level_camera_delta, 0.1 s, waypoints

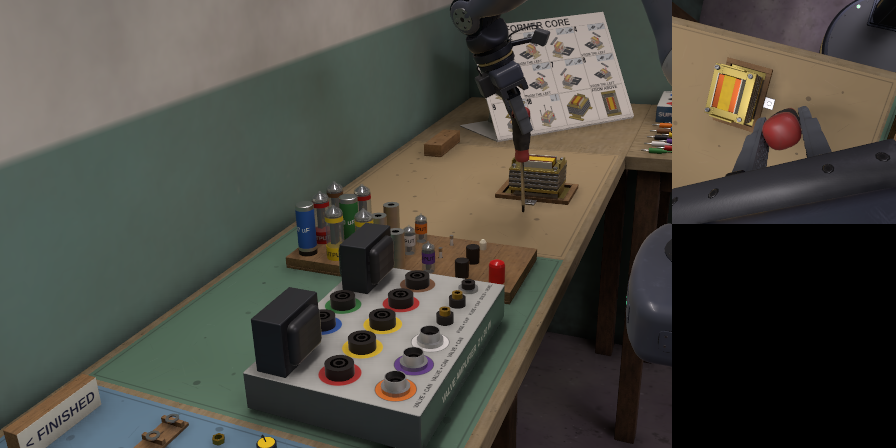R 315 354 1329, 38 92 4, 8 1 -100, 33. Base. Camera 1329, -2 37 93, 100 7 0

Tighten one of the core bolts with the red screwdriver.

R503506500496500543497 B500501500
